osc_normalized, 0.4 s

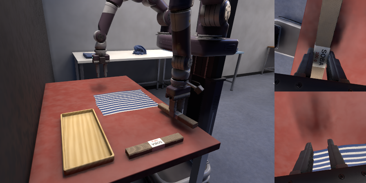R 492 -197 901, 0 0 -100, -100 0 0, 34. L 272 273 836, 0 1 -100, 99 17 0, 31. Base. Camera 685 785 1174, -38 -85 -36, -92 40 3

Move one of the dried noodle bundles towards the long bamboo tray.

[0.000, 0.000, 0.000, 0.000, 0.000, 0.000, 0.28, 0.001, -0.002, 0.210, 0.000, 0.000, 0.000, 0.41, 0.000, 0.000, 0.000]
